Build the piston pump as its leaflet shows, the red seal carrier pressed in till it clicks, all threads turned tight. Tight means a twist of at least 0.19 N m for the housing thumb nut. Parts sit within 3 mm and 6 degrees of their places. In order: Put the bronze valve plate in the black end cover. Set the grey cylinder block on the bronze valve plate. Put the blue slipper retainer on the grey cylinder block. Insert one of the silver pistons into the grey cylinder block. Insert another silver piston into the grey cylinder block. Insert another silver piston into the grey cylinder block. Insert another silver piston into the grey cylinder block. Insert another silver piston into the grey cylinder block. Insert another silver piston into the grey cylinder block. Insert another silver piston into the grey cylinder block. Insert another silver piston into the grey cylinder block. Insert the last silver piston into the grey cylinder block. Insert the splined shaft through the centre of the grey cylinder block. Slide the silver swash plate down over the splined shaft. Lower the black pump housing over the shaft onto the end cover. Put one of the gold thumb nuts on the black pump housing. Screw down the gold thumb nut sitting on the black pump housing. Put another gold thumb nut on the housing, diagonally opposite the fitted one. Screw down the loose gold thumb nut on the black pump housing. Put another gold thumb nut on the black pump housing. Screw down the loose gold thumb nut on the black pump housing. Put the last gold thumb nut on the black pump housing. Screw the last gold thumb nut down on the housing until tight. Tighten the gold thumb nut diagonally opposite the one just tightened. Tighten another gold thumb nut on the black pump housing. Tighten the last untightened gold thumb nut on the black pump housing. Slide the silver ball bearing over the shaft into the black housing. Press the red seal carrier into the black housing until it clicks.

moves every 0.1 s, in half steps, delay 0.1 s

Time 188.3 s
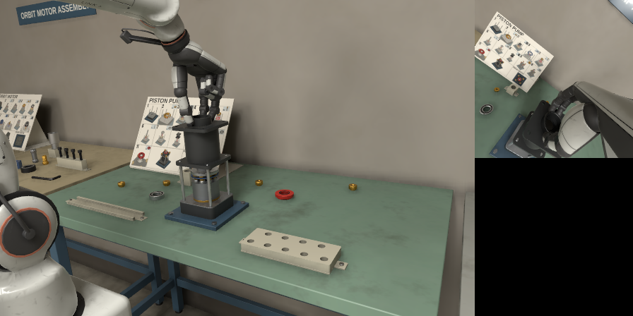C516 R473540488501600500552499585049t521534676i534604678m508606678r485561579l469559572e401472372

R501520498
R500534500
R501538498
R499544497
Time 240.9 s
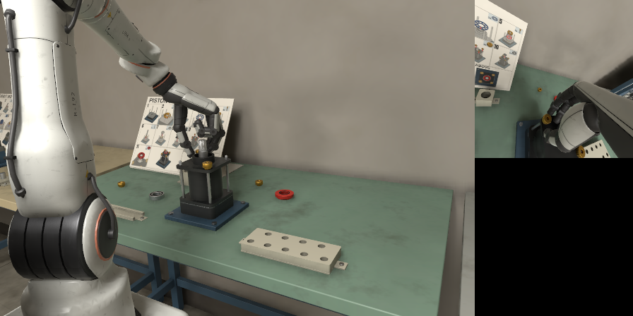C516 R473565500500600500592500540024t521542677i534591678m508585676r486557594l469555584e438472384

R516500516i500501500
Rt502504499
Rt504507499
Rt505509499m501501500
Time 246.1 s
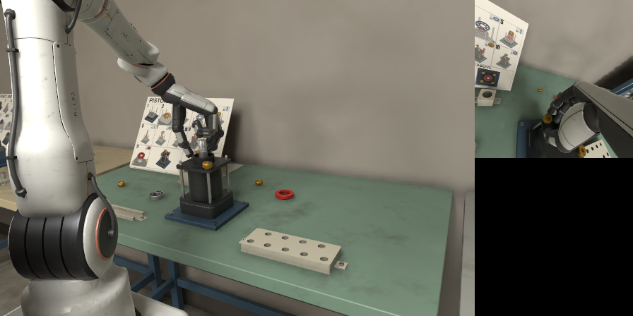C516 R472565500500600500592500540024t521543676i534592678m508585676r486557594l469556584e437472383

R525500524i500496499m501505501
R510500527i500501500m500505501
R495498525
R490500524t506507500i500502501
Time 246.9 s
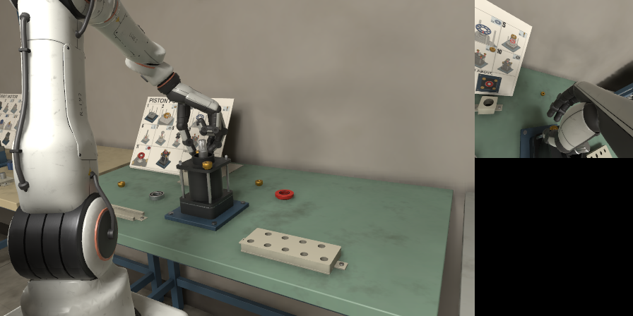C516 R470565509500600499592500540024t524545676i533590678m509591678r486557594l469555584e437474391

R468498476t498499500
R482496471t497496501
R499500467t497495501m500492499
R509502461m499487497
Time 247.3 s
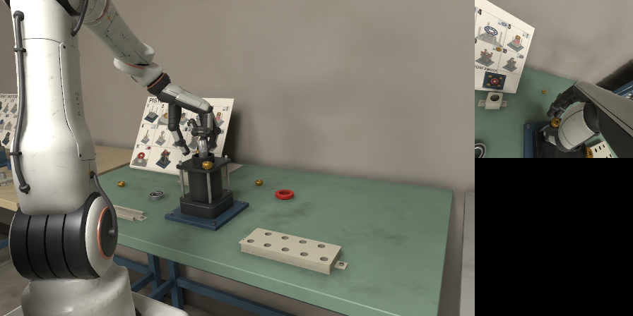C516 R467565504501600500592499540031t522544677i533590678m510602681r486557594l469555584e437473386

R518502462m499484496
R529502475m499485495
R537502492i497491498m500491497
R535500511i498490498m500502501
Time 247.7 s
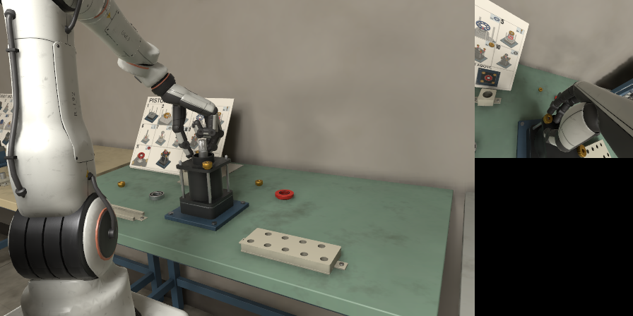C516 R472565500500600500592500540024t522543677i534592679m508585676r486557594l469555584e437472383

R525498524i499496499m500505502
R508500526i500501500
R493498524m500503500
R490500524t506507499
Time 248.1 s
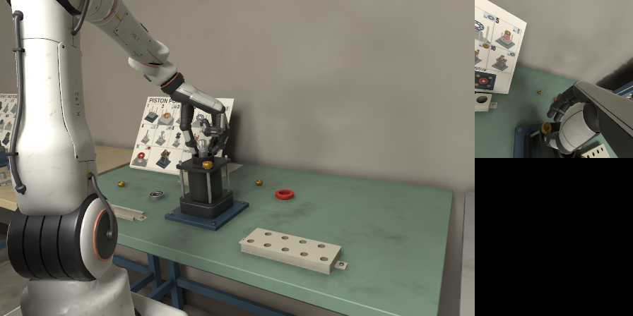C516 R474565504500600499592501540032t513537677i533590678m508590678r486557594l469555584e438473388

R492500525t510508499
R484498519t510511498
R474496505t508513497
R467498490t503508498
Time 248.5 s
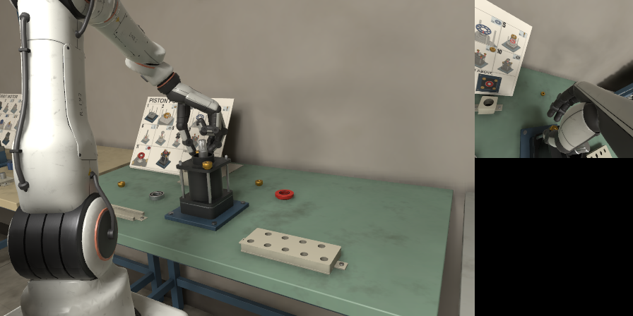C516 R470565509500600499592500540025t524545676i533591678m509591678r486557594l469555584e437474391

R468500479t498499500
R480498483t496496501
Rm500493498
Rm500489498
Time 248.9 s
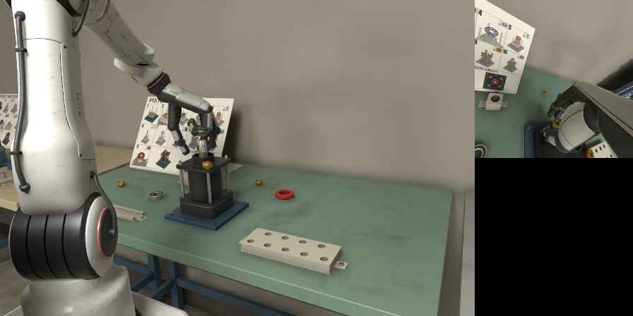C516 R466565506501600500592499540031t522543676i533591678m509600680r486557594l469556584e437473389

Rm500487497
R498502492m499485496
R500502481m499484495
R502502469m498483495
R508502458m498481494
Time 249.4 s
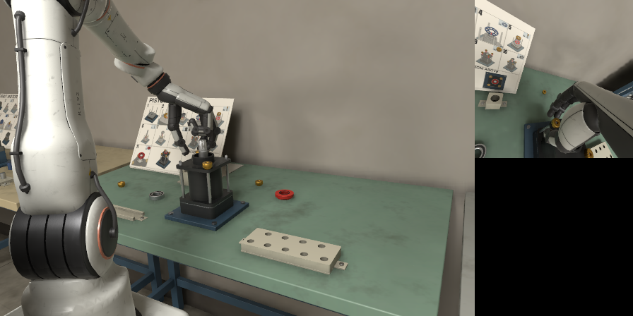C516 R467565505501600500591499541031t522543676i533591678m511600680r486557594l469555584e437473386

R515502458m497478493
R527502474m499478492
R535502493i497490498
R535500511i498490498m500505502
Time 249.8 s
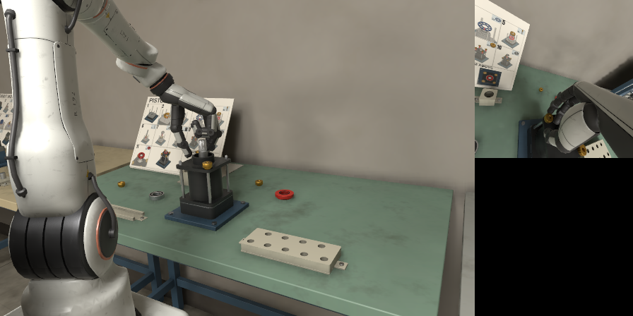C516 R471565500500600500591500540023t522543676i534595679m508579673r486557594l469555584e437472383

R526500522m500510504
R508500526i501500500m501511504
R495498525t502503500i501502500m501507502
R492500525t506506500
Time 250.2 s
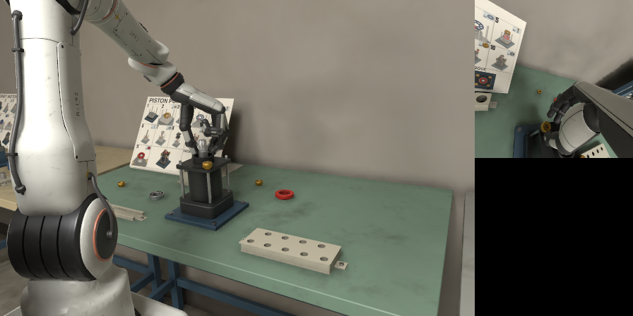C516 R475565504500600499592501540030t514537677i533589678m509588677r486557594l469555584e438473388

R492500525t510508500
R484498519t511512499
R474498505t508514498
R465498489t503508498
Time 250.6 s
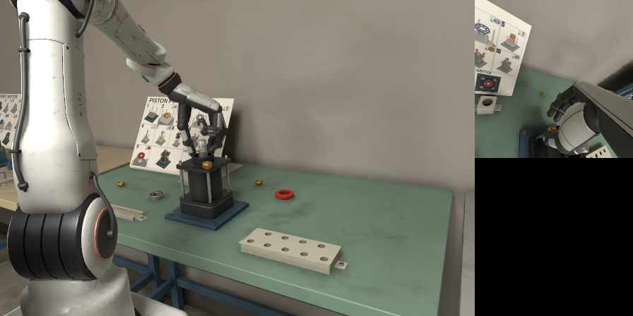C516 R471565509500600499592500540026t524543677i534590678m509590678r486557594l469556584e437474391

R468498476t498499500
R482496471t496496500
R497500466t496495501
R510502459m498488497
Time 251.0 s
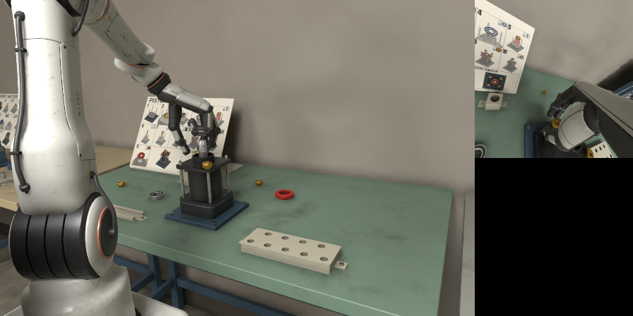C516 R466565505501600500591499540031t523544676i534590678m511602681r486557594l469556584e437473386

R518502462m498484496
R530502473i498497500m499484495
R535502493i496491499m499489496
R516500512i497490498m500501500
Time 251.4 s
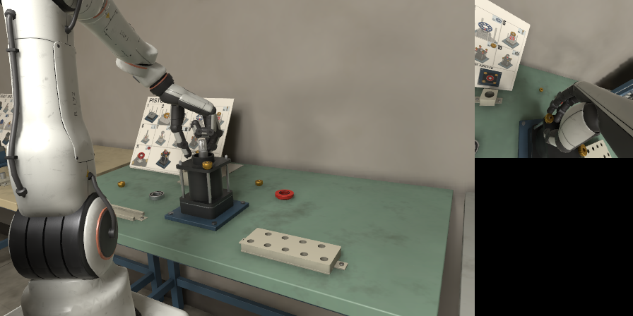C516 R471565500500600500592500540027t521542677i535595679m509586676r486557594l469556584e437472383

R493500524i499496499m500505502
R488498516i501500500m501506502
R495498504i501502500
hold
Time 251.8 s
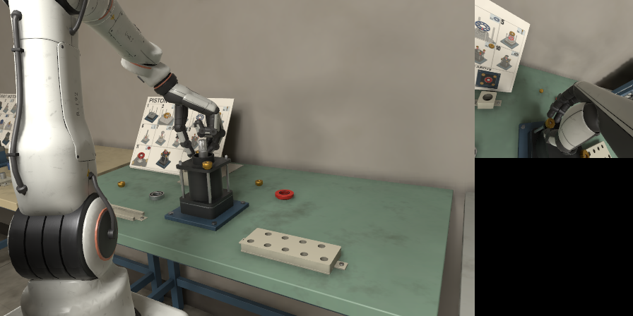C516 R471565504500600499592500540026t521542677i533589678m509590677r486557594l469556584e437473387

Ri500501500
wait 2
Rt500497499i500504500m500504500
Rt500497500
Rt500497500i500503500
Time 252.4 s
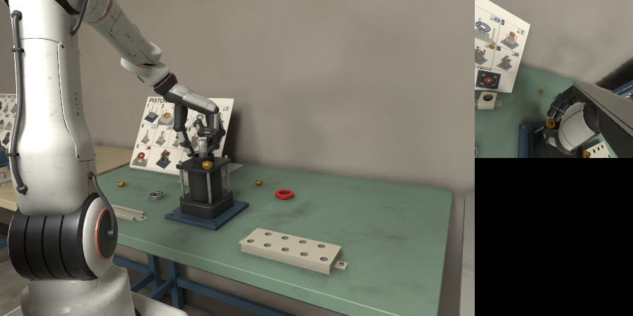C516 R471565504500600500592500540032t521540676i534593678m509593678r486557594l469556584e437473387

hold
R501490498
R501476498
R504466500500498500500
R510462506500496500500
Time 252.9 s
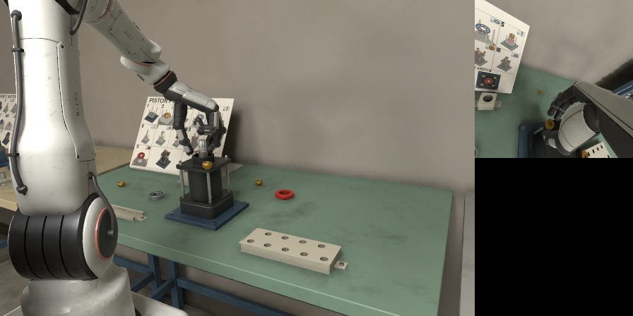C516 R471562504500600500592500540034t521539677i534594678m509594678r486557594l469556584e437473386

R521472515500490500500
R531486523500482500500
R538498527500476500500
R539506528502468501500
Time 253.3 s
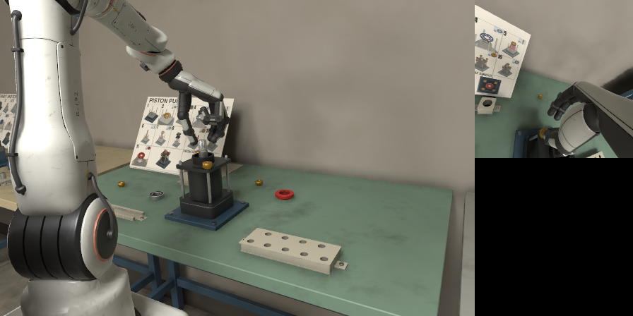C516 R476557508500600499587500549034t521539677i534594678m509594678r486557594l469556584e439473387

R540510526502464501500
R537510524503464499500
R537512524504464500500
R537514524504464500500
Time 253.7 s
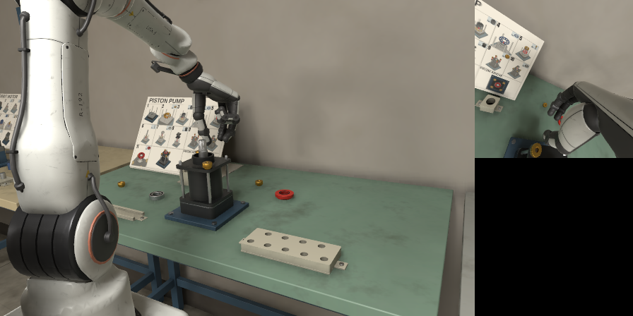C516 R484560514500600498571501571034t521539677i534594678m509594678r486557594l469556584e442474390

R537514524503464499500
R536514526503464499500
R536514526504462500500
R537516524504464500500
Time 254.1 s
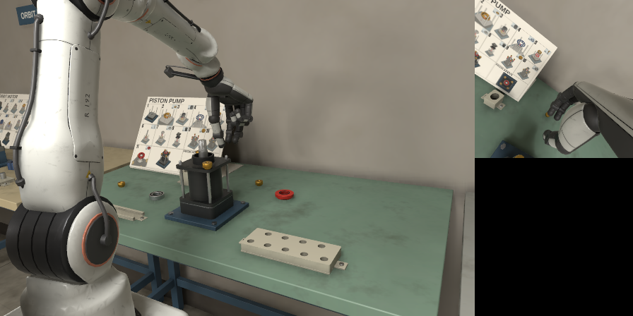C516 R492564520500600498548502588034t521539677i534594678m509594678r486557594l469556584e446476396

R538518522504464500500
R535520523503464502500
R532520524502464501500
R532524524502464501500
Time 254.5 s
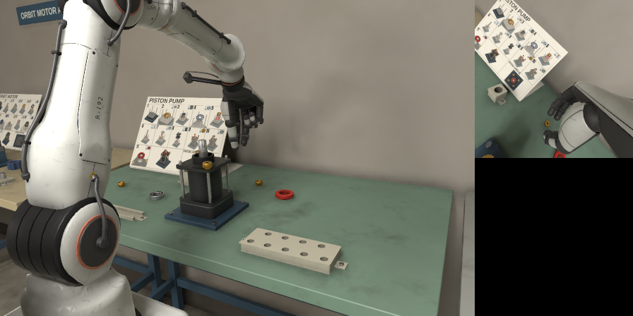C516 R499568526500600499521501598034t521539677i534594678m509594678r486557594l469556584e454480404

R532526521503464502500
R530526520503464502500
R528528519502464501500
R527532518502464501500
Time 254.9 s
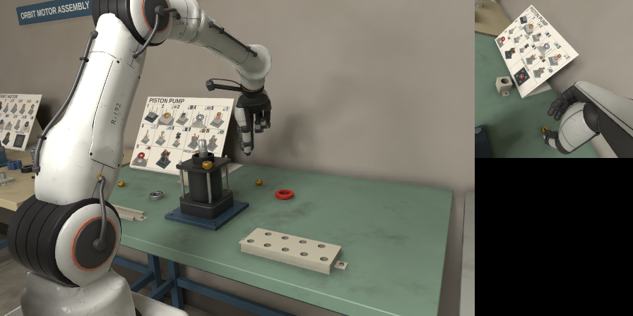C516 R506574531501600499493501600034t521539677i534594678m509594678r486557594l469556584e463487414

R525536517502464501500
R521538515502464501500
R520544514502466501500
R516552512502470501500
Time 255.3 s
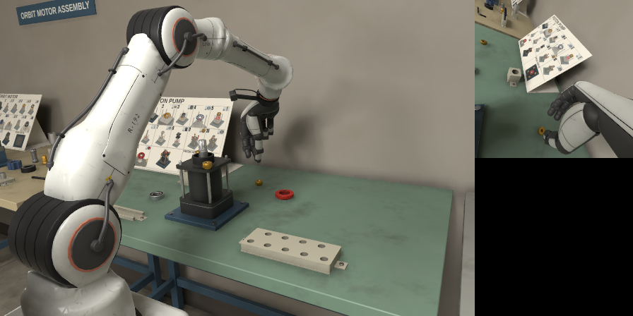C516 R511582535501600499466501594034t521539677i534594678m509594678r486557594l469556584e472498423

R512554507501476503500
R507552504499488502500
R504536500500496500500
R501514498
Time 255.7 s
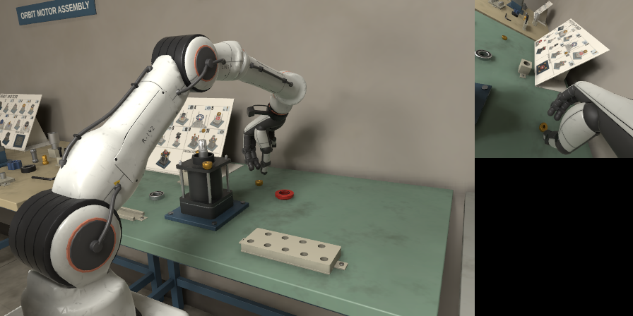C516 R514594537500600499452501588034t521539677i534594678m509594678r486557594l469556584e477506428

hold
R499498497
hold
hold
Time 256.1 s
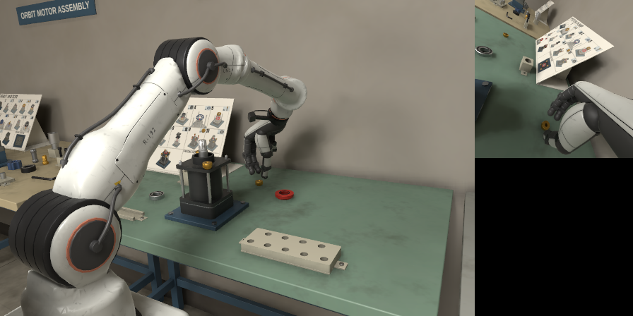C516 R514595537500600499452501588034t521539677i534594678m509594678r486557594l469556584e477506428

hold
R499512497
R498528496
R496532495500502500500
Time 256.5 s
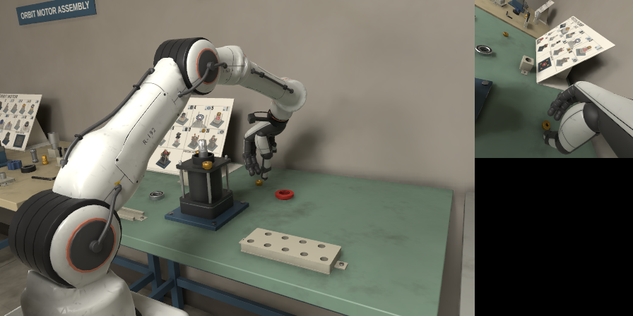C516 R514598536500600499452501588034t521539677i534594678m509594678r486557594l469556584e477507429

R496524495
R498516496
R498514496
hold
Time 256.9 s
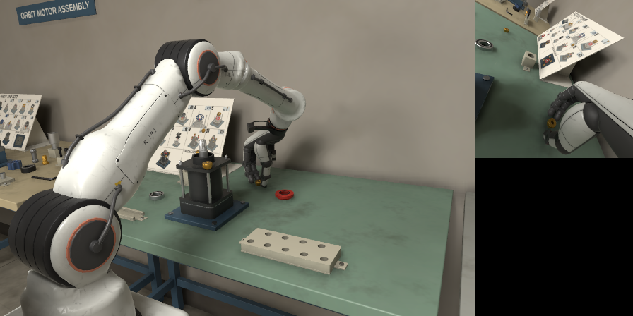C516 R513603536500600499453501588034t521539677i534594678m509594678r486557594l469555584e477507429

R499502497
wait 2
Rt500505500i500496500m500496500
hold
Rt500506500i500496500m500495500
Rt500506500i500496500m500495500
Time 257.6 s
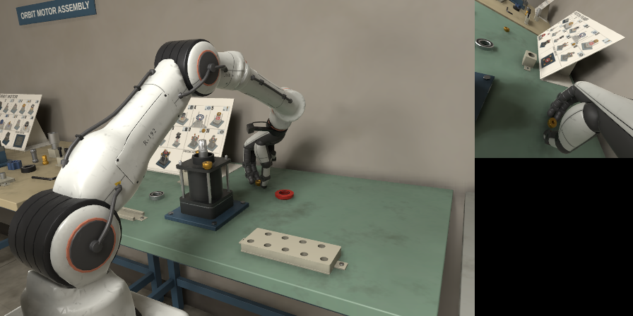C516 R513603536500600499453501588028t521541677i534591678m509591678r486557594l469556584e477507429

Ri500496500m500495500
Rt500506499i500496500m500495500
Rt500507499i500496500m500495500
Rt500502499i500496500m499500500
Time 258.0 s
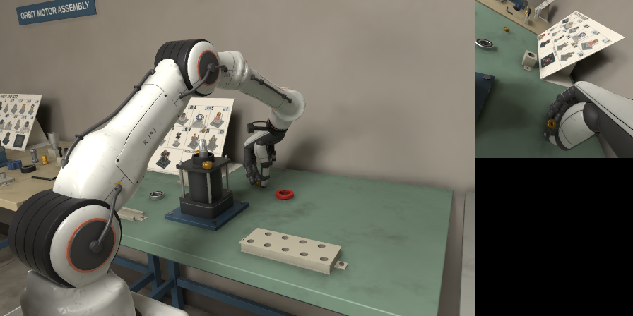C516 R513603536500600499453501588020t521545677i534586678m509586678r486557594l469556584e477507429

Ri500496500m500501499
Ri500495500
Rt500502500i499500500m500499500
Rt501510498i499498499m500495499r500500498l501500499
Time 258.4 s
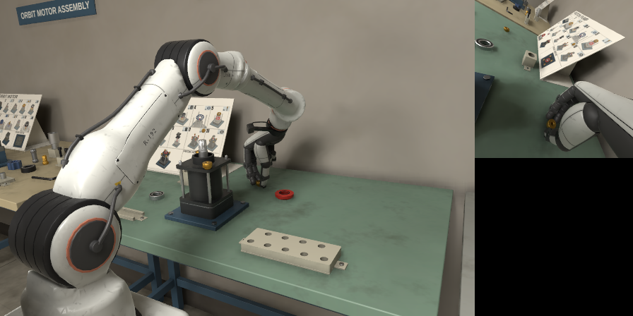C516 R513603536500600499453501588019t521544677i534582678m509587677r486557594l469556584e477507429

Rt502518495i499495497m500492497r500500496l501501496
Rt502522493i499491497m500491496r500500496
R501496498m499491496r500500496l501501496
R499484497r500500496l501501497
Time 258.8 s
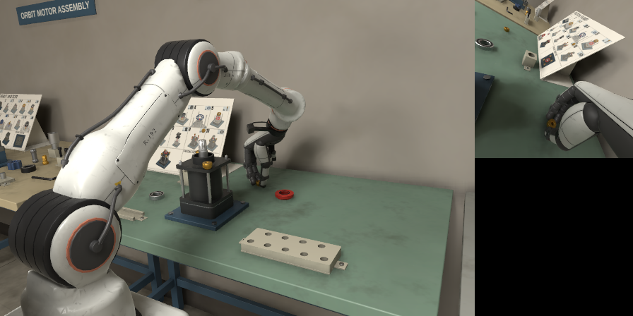C516 R513603536500600499453501588015t521547676i534582678m509585678r486557590l470556581e477507429

R499468497m499490496r500500496l501501497
R499456497t502518495r499501496l500501497
R497444494r499501496l500500497
R492434486500498500500r500501496l500501497
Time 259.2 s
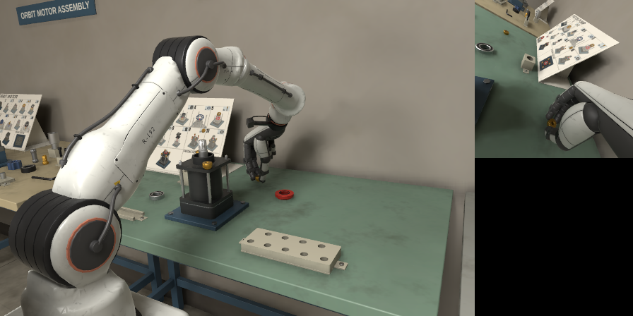C516 R513596536500600500453500588014t522548676i534582678m508585678r486558585l470558577e476504427

R487422474500496500500
R480416463500496500500t501518494r500501497l500501497
R474416450500496500500
R468424437499496502500r499502498
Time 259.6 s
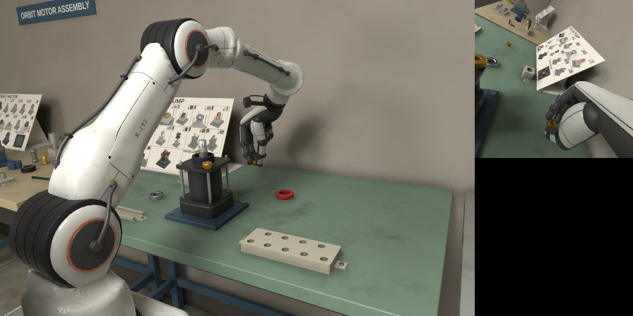C516 R510579530501600501451500587014t522548676i534582678m508585678r486558581l469559573e470494418

R464436428497496501500
R458446422497494501500
R455454418
R457458416496496502500
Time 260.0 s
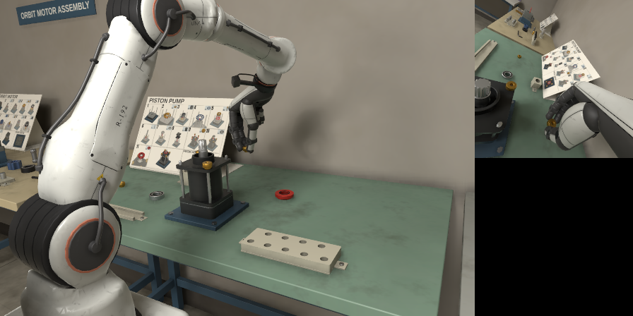C516 R501566514501600501448500585014t521548676i534582678m508585678r486560580l469559572e461482404

R459464420496496502500
R465472430496496502500
R469480442496496502500
R475488453
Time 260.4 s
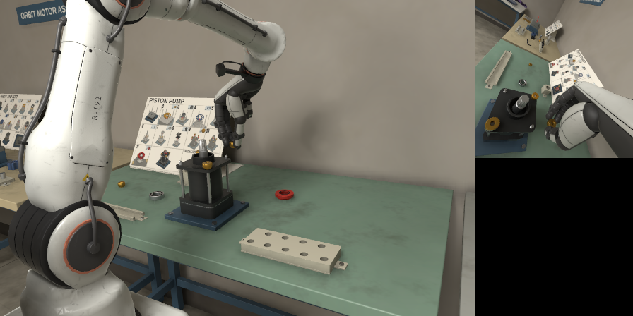C516 R493559498501600501446500584014t521548676i534582678m508585678r486560580l469559572e452475391

R483500467
R488510477
R494512487
R497508494
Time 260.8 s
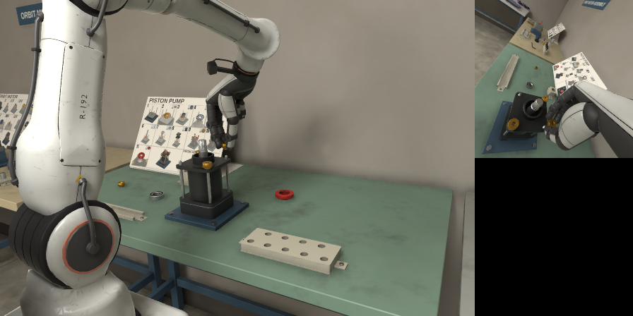C516 R489560491500600500446500584014t521548676i534582678m508585678r486560580l469559572e450474387

hold
hold
hold
R501504498502498501500
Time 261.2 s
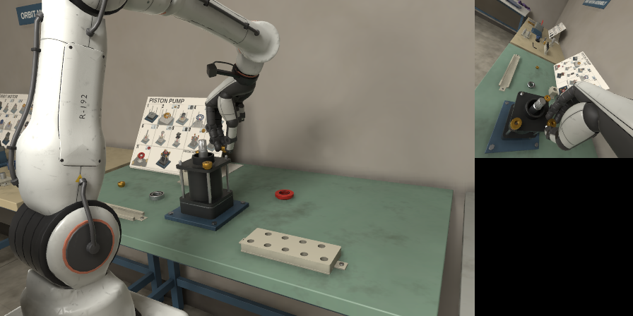C516 R489561491500600500445500584014t521548676i534582678m508585678r486560580l469559572e450474387

R501510498503498502500
R499510497
R499508495t500517495i498491497r500502499
R499506495
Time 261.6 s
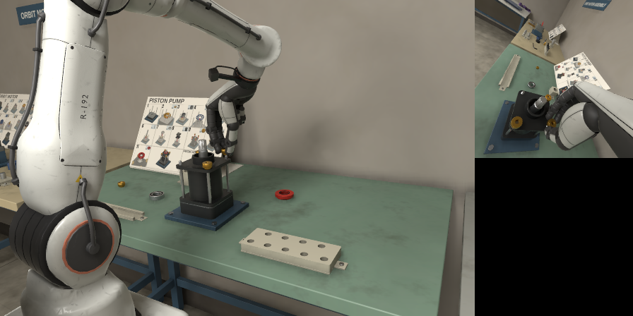C516 R489563491499600501445499583014t521548676i534582678m508585678r486560580l469559572e450474387

R499506497
R499502502
R501504503
hold
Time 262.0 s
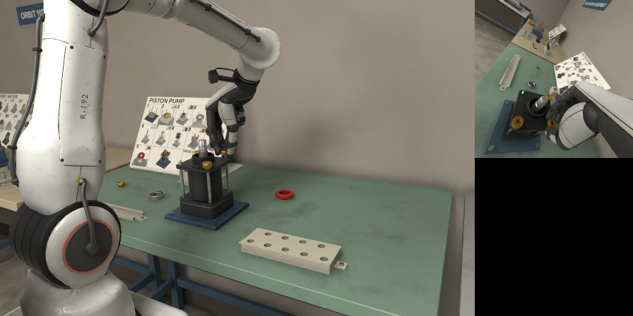C516 R489564491499600501445499583014t520548676i534581678m508585678r486561579l469559572e451474388

R499504497
R499502497
R499502497
R500502496
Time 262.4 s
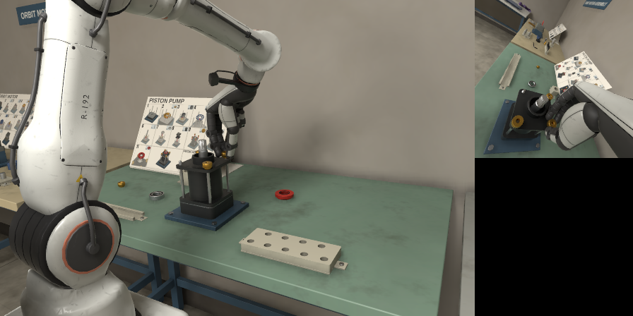C516 R489565492499600501445499583014t520548676i534581678m508586678r486561579l469559572e451474388

R500502496501502498500
R499502497500514500500
R499502497500528500500
R499502497500534500500
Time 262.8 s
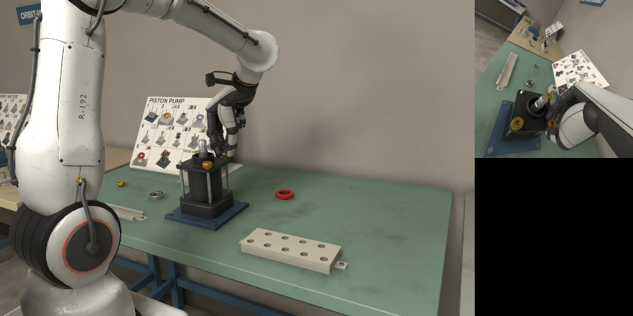C516 R489565492499600501454499589014t520548676i534581677m508586678r486561579l469559572e449473385

R499502497501534498500
R499502497501534498500t503518495m500489495
R499502497501534498500
R502502497500534500500
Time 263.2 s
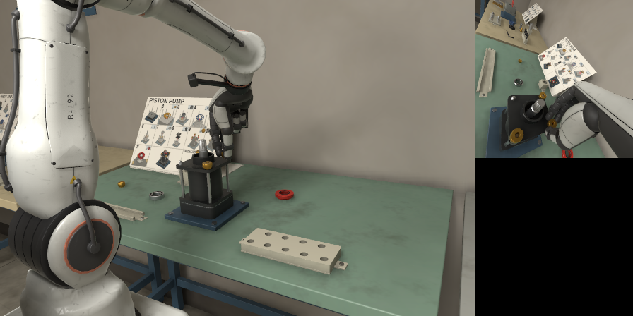C516 R489565492500600502478498598014t520548676i534581677m509586678r486561579l469559572e443472379

R502502497500532500500
R499502497501520498500
hold
hold
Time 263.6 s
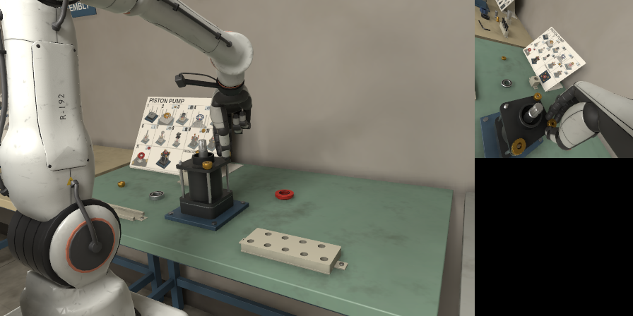C516 R489565492500600502493498600014t520548676i534581678m509586678r486561579l469559572e441472376

Rt502513496i498494497m500491496
Rt501504499i499498499m500497499
Rt500499500i500501500m500501500
Rt500499500i500501500m500501500
Rt500498500i500502500m500502500
Rt500498500i500502500m500502500
R501500498t500496500i500504500m500504500
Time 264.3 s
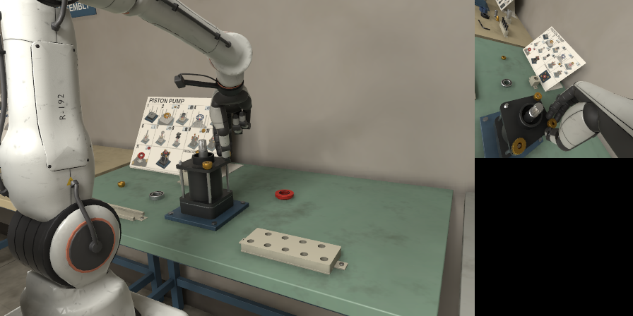C516 R489565492501600502493498600020t520545676i534584678m509589678r486561579l469559572e441472376

Ri500504500
Rm500501500
Ri500503500m500499500r500498503l500499502
Rt501500500r500498505l500498504
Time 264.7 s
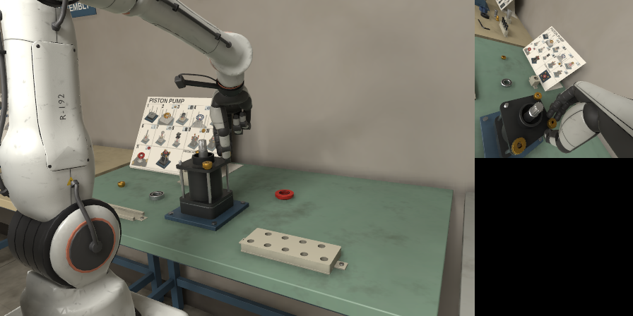C516 R489565492501600502493498600026t520542676i534589678m509591678r486561580l469559572e441472376

R501498498497500501500r500497510l501497508
R506498501495500501500t501500500l501499506
R520498505496500500500r500500505l501499503
R533498510i500501500r500500503l500500502
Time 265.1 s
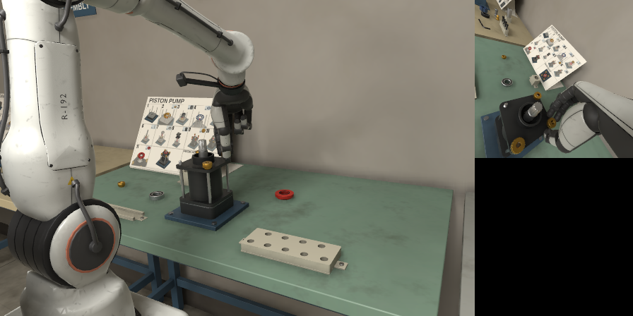C516 R491565492500600499493501600027t521542676i534590678m509591678r486558589l469556580e442472378

R516498516r500500503l500500502
R491500523l500500502
R476498514r500499502l501500502
R472498500t502502500r500499502l501500502
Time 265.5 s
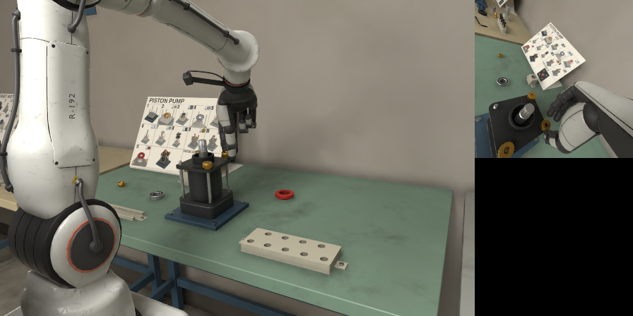C516 R492565496501600499493501600031t517538677i534591678m509591678r486558592l469556582e444472381

R470498499t505505500l501500502
R470498499t508507499
R475500488t509511499
R482500475t507513498
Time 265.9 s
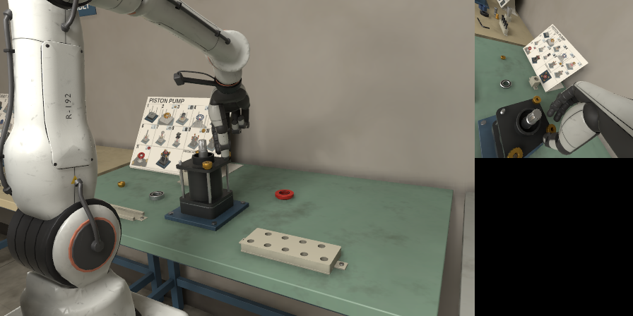C516 R486565494501600499493501600030t522539677i534591678m509591678r486557594l470556584e442472378

R495498462t503509498
R508498458t499500500
R519498472t497497501
R530502485t497496501m499492498
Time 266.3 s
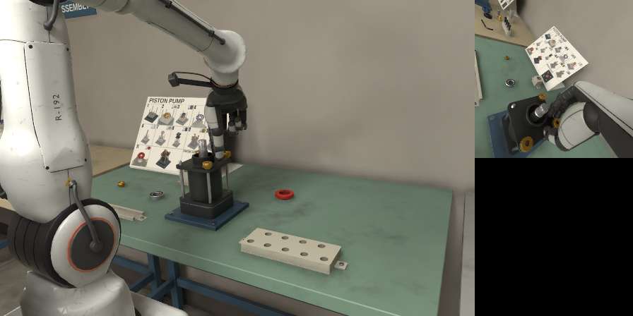C516 R487564488500600500493500600030t523545676i534591678m510602681r486557594l470556584e439471373

R538502495t498497500m499486496
R538502502i499499500m499484495
R530504516i498493499m499486495
R518504529i497489498m500495498
